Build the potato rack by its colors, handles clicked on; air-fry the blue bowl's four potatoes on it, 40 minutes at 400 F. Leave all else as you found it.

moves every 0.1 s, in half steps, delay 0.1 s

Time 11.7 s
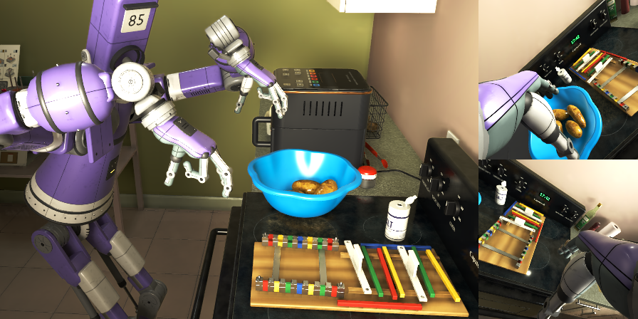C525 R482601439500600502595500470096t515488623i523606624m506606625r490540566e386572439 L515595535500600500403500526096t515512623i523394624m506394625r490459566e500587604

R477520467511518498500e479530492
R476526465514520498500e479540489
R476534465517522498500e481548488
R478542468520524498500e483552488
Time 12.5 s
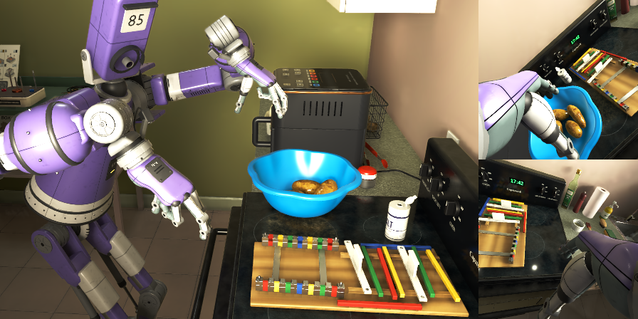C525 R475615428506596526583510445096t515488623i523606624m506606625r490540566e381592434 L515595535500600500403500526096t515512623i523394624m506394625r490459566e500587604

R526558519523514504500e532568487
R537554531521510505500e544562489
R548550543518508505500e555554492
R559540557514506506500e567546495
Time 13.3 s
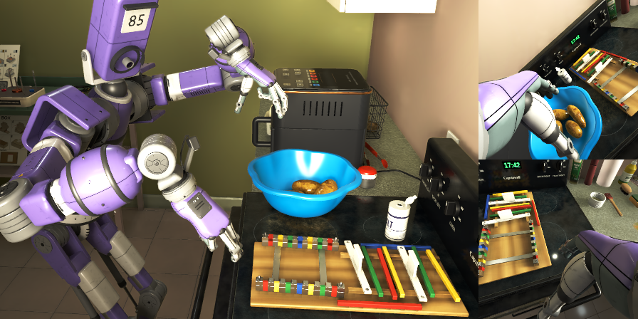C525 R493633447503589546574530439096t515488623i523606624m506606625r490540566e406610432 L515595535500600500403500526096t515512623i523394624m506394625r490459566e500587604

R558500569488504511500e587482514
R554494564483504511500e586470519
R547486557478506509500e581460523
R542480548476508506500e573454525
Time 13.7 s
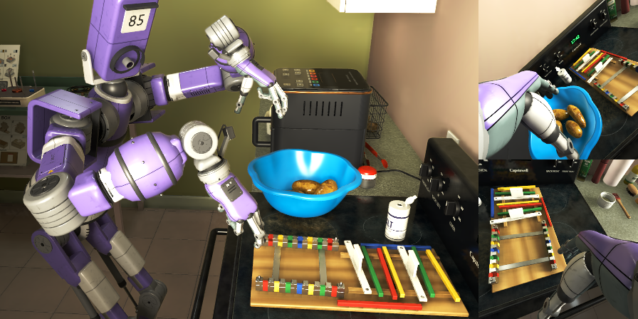C525 R505633460496593538570530435096t515488623i523606624m506606625r490540566e423604436 L515595535500600500403500526096t515512623i523394624m506394625r490459566e500587604

R534476539473510503500e563450526
R530472532470510500500e551448526 L500500500
R525470524472510499500e543450526
R522470515473510498500e537456525
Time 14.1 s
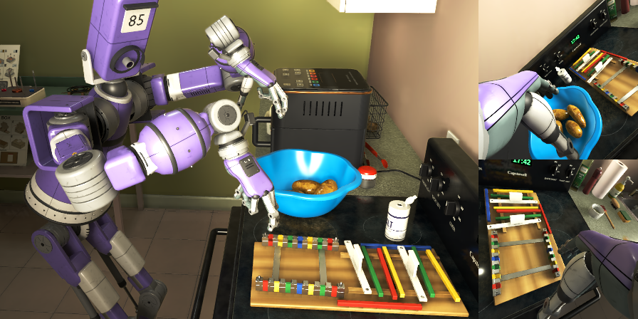C525 R512628467496598519564517425096t515488623i523606624m506606625r490540566e435594441 L515595535500600500403500526096t515512623i523394624m506394625r490459566e500587604

R517472509477510496500e530460524
R512474508480508496500e521464519
R508480506485506498500e516474515
R506486503489504497500e509480513
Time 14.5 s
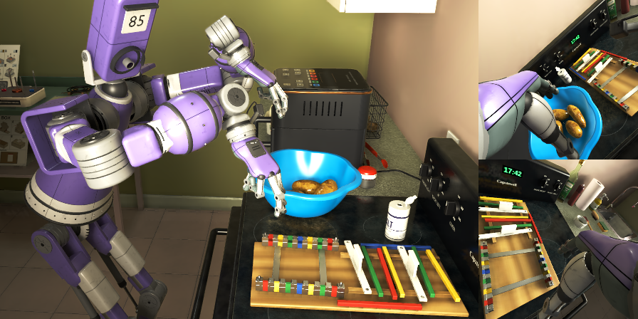C525 R515623469499600504559504420096t515488623i523606624m506606625r490540566e440587446 L515595535500600500403500526096t515512623i523394624m506394625r490459566e500587604

R504492502e505490506
Re500492503
R500498500500500500500
hold
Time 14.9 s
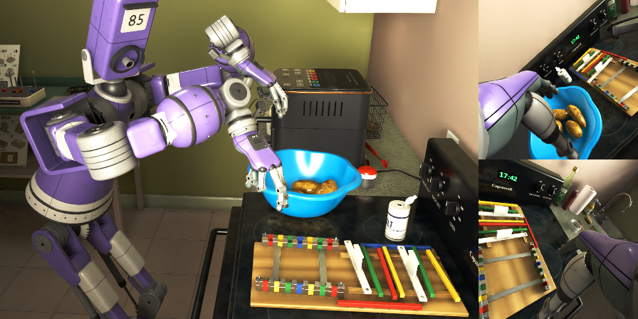C525 R516621469500600500558500419096t515488623i523606624m506606625r490540566e440585446 L515595535500600500403500526096t515512623i523394624m506394625r490459566e500587604

hold
hold
B500498502
B500496504
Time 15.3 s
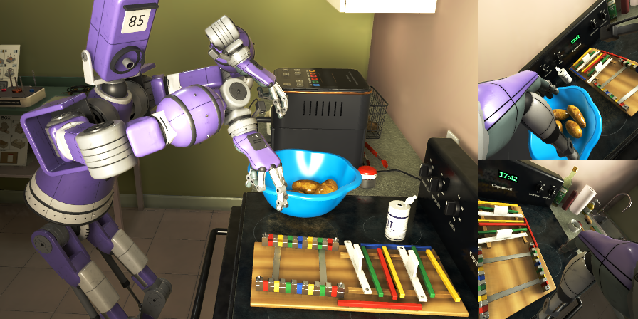C525 R516621469500600500558500419096t515488623i523606624m506606625r490540566e440585446 L515595535500600500403500526096t515512623i523394624m506394625r490459566e500587604

B500493507
B501489510
B501486514
B501483517
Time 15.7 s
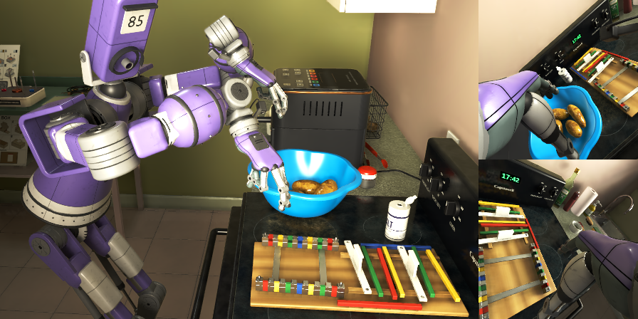C525 R518621468500600500561500420096t515488623i523606624m506606625r490540566e443585444 L515595534500600500403500523096t515512623i523394624m506394625r490459566e498587603

B501481520
B501478522
B501476524
B502473527
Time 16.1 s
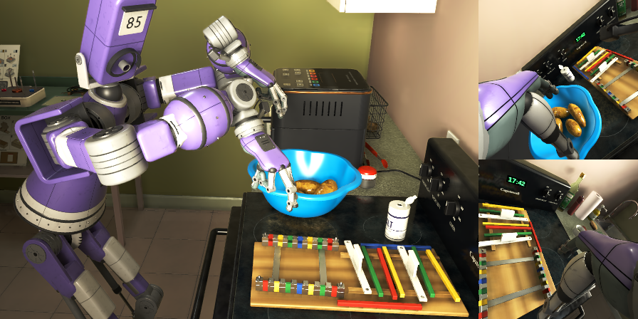C525 R522621468500600500565500424096t515488623i523606624m506606625r490540566e448585438 L515595533500600500401500517096t515512623i523394624m506394625r490459566e493587601

B502471530
B502469532
B502467533
B503465534
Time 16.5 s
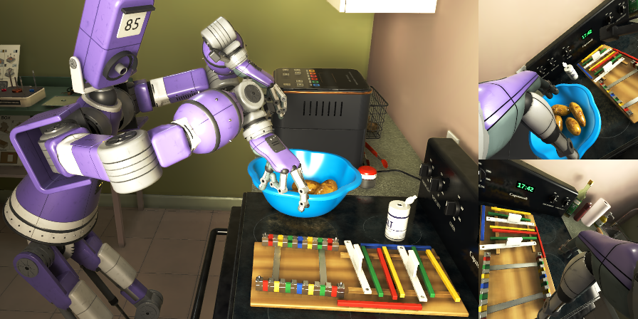C525 R527621467500600500572500430096t515488623i523606624m506606625r490540566e456585431 L514595531500600500400500508096t515512623i523394624m506394625r490459566e487587597

B503463537
B503462539
B503461540
R500500500 B503460540
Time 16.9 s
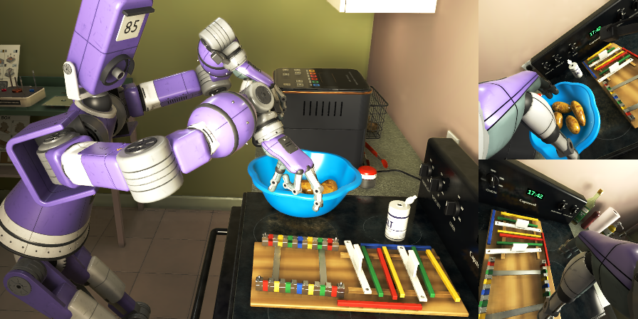C525 R535621466500600500580500440096t515488623i523606624m506606625r490540566e468585423 L514595529500600500400500496096t515512623i523394624m506394625r490459566e480587591

B503459541
B503458543
B503458543
B503458542
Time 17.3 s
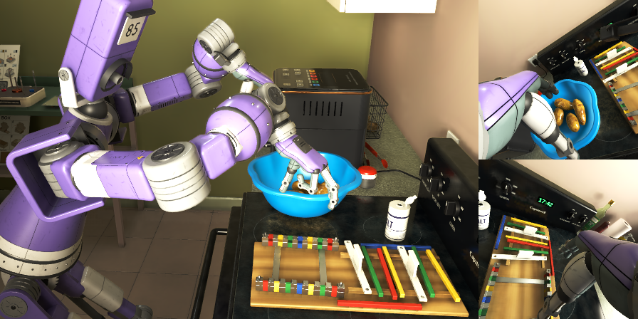C525 R541621466500600500586500449096t515488623i523606624m506606625r490540566e480585416 L514595527500600500401500485096t515512623i523394624m506394625r490459566e472587584

B503457543
B503459542
B503459541
B503460540
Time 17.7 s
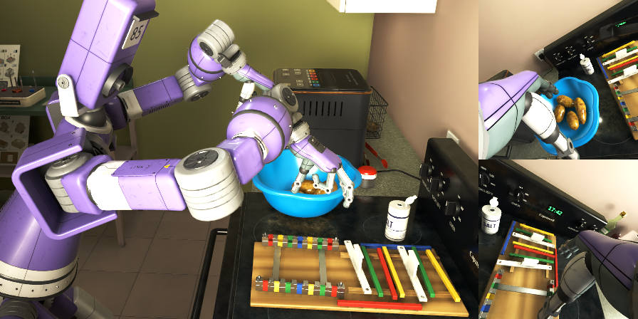C525 R549621468500600500591500459096t515488623i523606624m506606625r490540566e495585410 L515595524500600500404500474096t515512623i523394624m506394625r490459566e466587576

B503461539
B503462538
B503463538
B503465536
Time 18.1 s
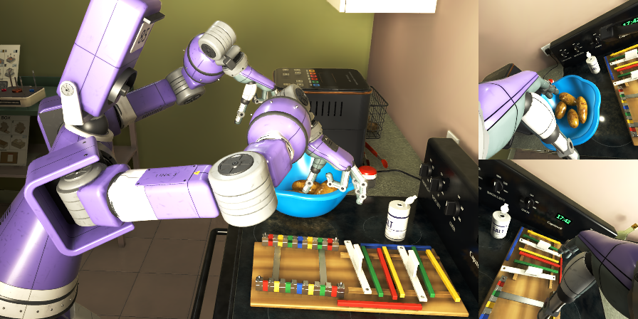C525 R555621470500600500595500470096t515488623i523606624m506606625r490540566e508585406 L515595522500600500407500463096t515512623i523394624m506394625r490459566e461587568

B503467534
B502469531
B502470530
B501472528
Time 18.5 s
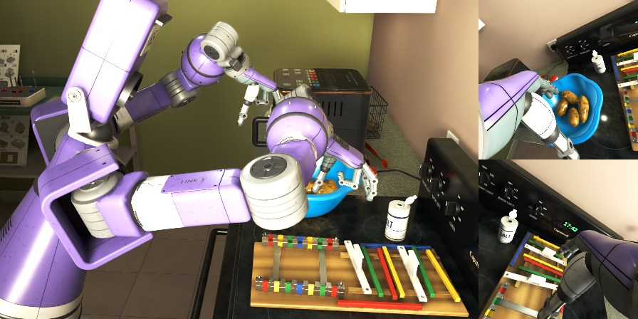C525 R561621472500600500598500479096t515488623i523606624m506606625r490540566e519585405 L516595521500600500411500455096t515512623i523394624m506394625r490459566e458587562

B501475525
B501478522
B502481520
B501484517
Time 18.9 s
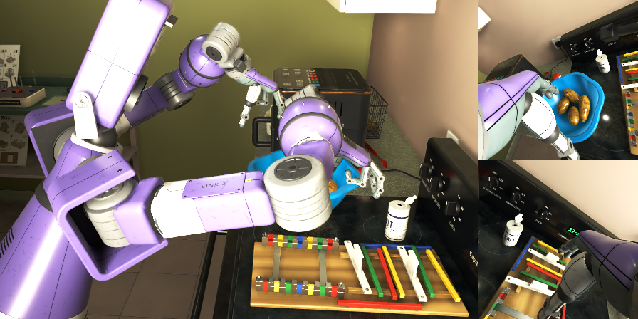C525 R565621474500600500599500485096t515488623i523606624m506606625r490540566e528585404 L517595519500600500414500449096t515512623i523394624m506394625r490459566e456587557

B501486514
B500489511
B500492508
B500495505
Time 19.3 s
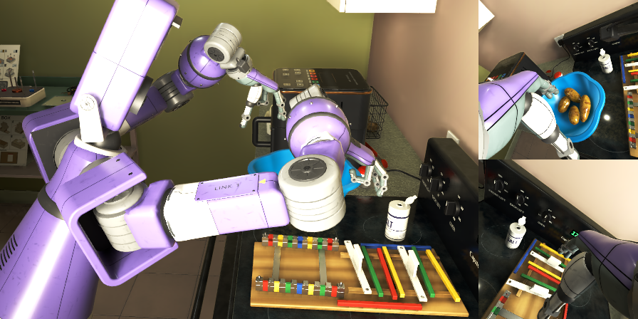C525 R566621475500600500599500489096t515488623i523606624m506606625r490540566e532585404 L517595519500600500416500446096t515512623i523394624m506394625r490459566e455587554

hold
hold
hold
hold
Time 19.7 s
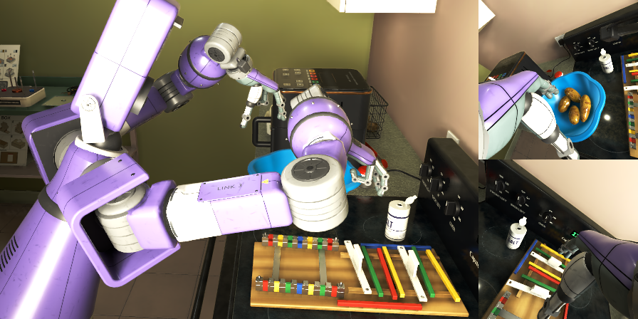C525 R566621475500600500599500489096t515488623i523606624m506606625r490540566e532585404 L517595519500600500416500446096t515512623i523394624m506394625r490459566e455587554

hold
R498502500i500498501 L502502500500502500500i501502501
R490512495t500506501i500491501m500494500 L504508504500510500500t500494501i500509501m500506500e487500511
R481528492500500498500t500511501i500486501m500488500 L507518511500522500500t500489501i500514501m500512500e474500522
R465550485500500496500t500512501i501488500m500488500 L513530517500536500500t500488501i500512500m500512500e459502533
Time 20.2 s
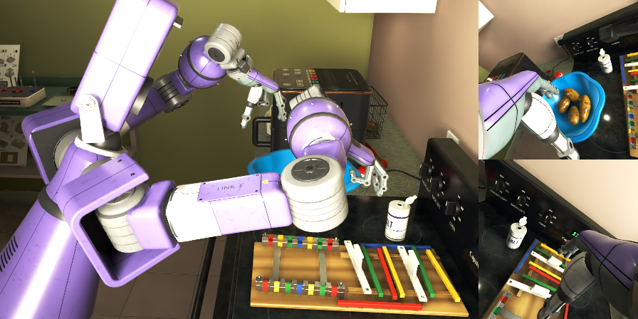C525 R565622475500600500599500489094t515491624i523599626m506603625r490540566e532586402 L518596519500600500414500449094t515509624i523401626m506397625r490459566e453587556

R452570478498502496500t500513500i501490500m500488500 L518540522500546500500t500487500i500510500m500512500e459518535
R446574475499502494500t500512500i500489500m500488500 L520540524500552500500t500488500i500511500m500512500e467534529
R446578475t500513500i500489500m500488500 L522546524500554500500t500487500i500511500m500512500e476548524
R457560482500500496500t500513500i500489500m500488500 L522544524498556498500t500487500i500511500m500512500e482554519
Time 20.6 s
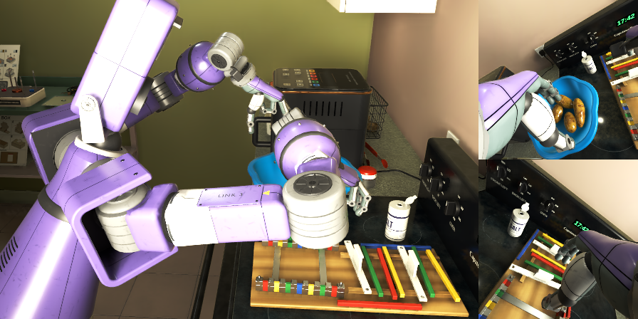C525 R556636470504600500599496488062t515508624i524583626m506586625r490540566e532592397 L521604524499600500402499481062t515492624i523417626m506414625r490459566e446593561

R473540488t500511500i500488500m500488500 L520546524498554500500t500489500i500512500m500512500e487554513
R486520495t500510500i500487500m500488500 L520546526500554500500t500490500i500512500m500512500e495548506
Rt500509500i500488500m500488500 L522544524500554500500t500491500i500511500m500512500e498538502
Rt500510500i500494500m500490500 L522546524500554500500t500490500i500506500m500505500
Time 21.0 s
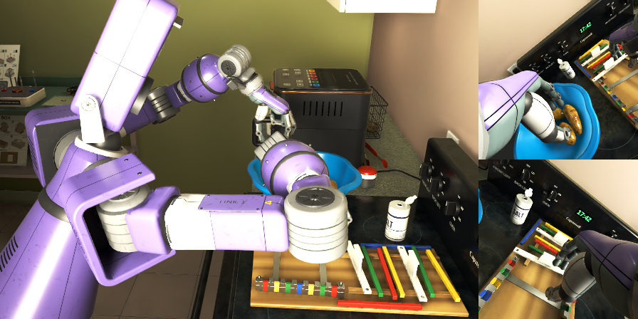C525 R551643468505600500599495488033t515521624i524568626m506571625r490540566e532594396 L525613529500600500402500519033t515479624i523431626m506429625r490459566e445603563

R500500500t500508500i500496500m500495500 L522544524500554498500t500497500i500504500m500505500
Rt500504500m500497500 L520544524500556498500t500496500
Rt500501499i500498499 L520546524500556500500t500498499i500502499m500502499
Rt500505499i499496499m500496499r500500499 L520544524500554500500t501492498i500504498m500504498r500500498
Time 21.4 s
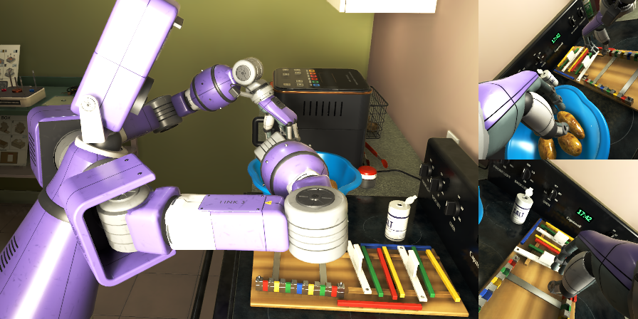C525 R551643468505600500599495488018t515530625i524563626m506563626r490540566e532594396 L530622534500600499416500555021t515472625i523437626m506436625r490459566e448608561

Rt500501500i499500500m500499500r500501500 L520542522502552498500t500499500i500501500m500501500r500501500
Ri500501500 L517534518502542498500t500496499i500501500m500502500r500500499
L513526513502530500500t500493498i499503499m500503499r500500497
L505512507500516500500t500501501i500498501m500499501r500500501
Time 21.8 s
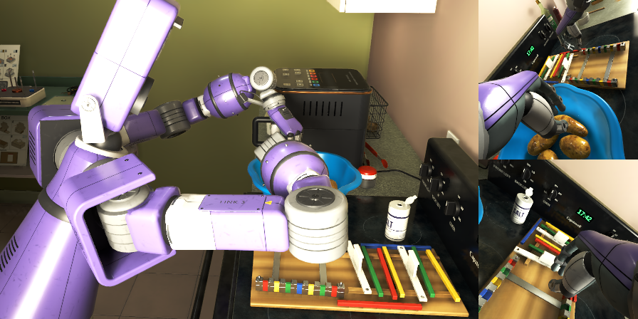C525 R551644468505600500599495488015t515531624i523562625m506562625r490541566e532594396 L534630538500600500439500579014t515467623i523439625m506438625r490460565e454609556

Rr500499500 L502504502
Li501497501
hold
R502500498
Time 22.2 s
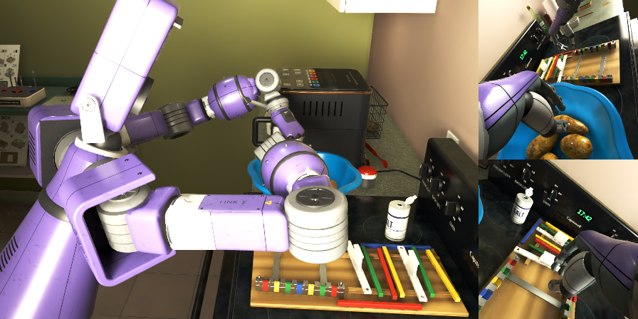C525 R551643468505600500599495488016t515531624i524562625m506562625r490540566e532594397 L534631538500600499442500582017t515469625i524437626m506437626r490460566e455609555

R516502497
R535506495500498500500
R561510491500496500500
R583512487500494500500
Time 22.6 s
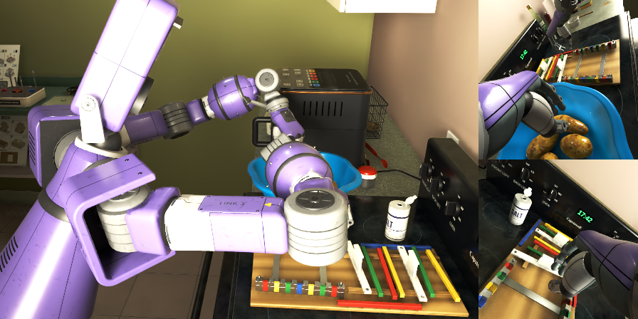C525 R557645467505600500599495489016t515531624i524562625m506562625r490540566e532595395 L534631538500600500442500582017t515469625i524437626m506437626r490460566e455609555

R600516485500494500500
R606516485500494498500e497506488
R610516484500494498500e500502500
R608514483500494498500
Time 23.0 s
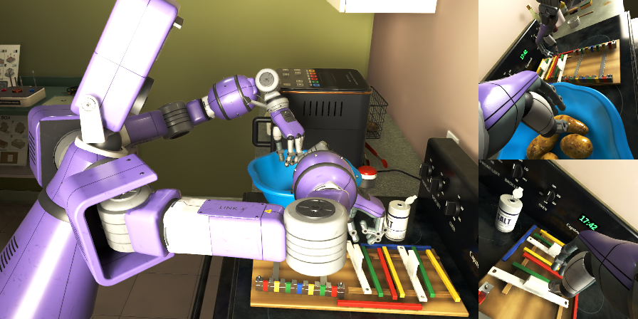C525 R578648464505600500600495494016t515531624i524562625m506562625r490540566e532597393 L534631538500600500442500582017t515469625i524437626m506437626r490460566e455609555

R610518484500494498500
R608518485500492498500
R608516485500492498500
R606518485500494498500
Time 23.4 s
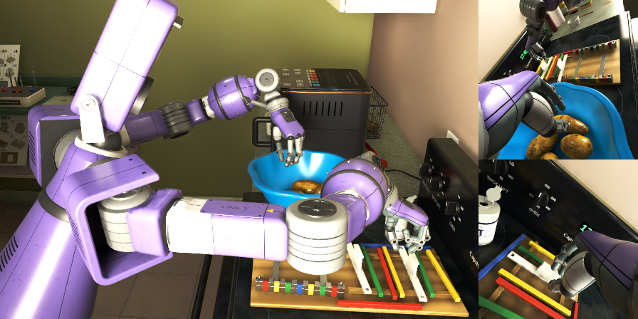C525 R600651461504600499600495498016t515531624i524562625m506562625r490540566e533599397 L534631538500600500442500582017t515469625i524437626m506437626r490460566e455609555

R597528488502494498500
R581540493
R554544497
R530536501
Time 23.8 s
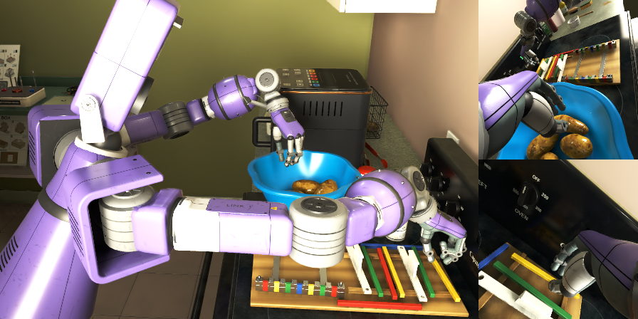C525 R617659458504600500600496501016t515531624i524562625m506562625r490540566e535604407 L534631538500600500442500582017t515469625i524437626m506437626r490460566e455609555

R512522503
R504508502
hold
hold
R498510502500502500500e502496504
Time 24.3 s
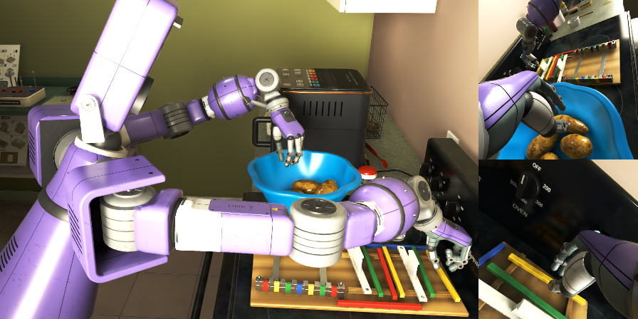C525 R618661459505600500600495501016t515531624i524562625m506562625r490540566e535606409 L534631538500600500442500582017t515469625i524437626m506437626r490460566e455609555

R498518504500504500500
R498520504
R500520502
R500516500
